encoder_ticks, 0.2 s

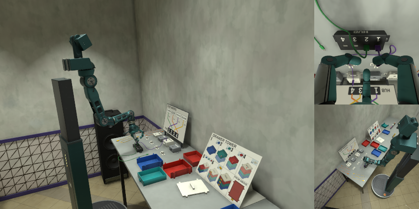R joints -2 6 89 -33 -106 -44, 441 -61 80, 33 -9 -94, 68 72 17, 30, tips 0 -23 137, 21 12 137, -19 11 136. Torso joints 821. Base. Camera -498 -1640 825, 58 78 -23, 79 -61 -6
2030,2116,3062,1675,845,1552,30,0,-23,137,21,12,137,-19,11,136,821,0,0,2048

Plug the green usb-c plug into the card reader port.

2027,2115,3068,1673,841,1552,30,0,-24,137,20,12,137,-20,11,137,821,0,0,2048
